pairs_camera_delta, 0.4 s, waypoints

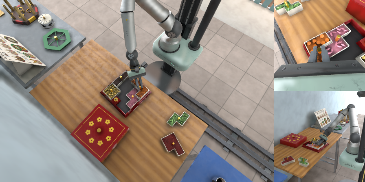R 21 -30 1172, 23 88 41, -94 31 -13, 12. Base. Camera 1141, 0 -39 -92

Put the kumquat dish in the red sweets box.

position x=+0 y=+3 z=+9 grip=-12 | base forward=+0 left=+0 turn_left=+0.0
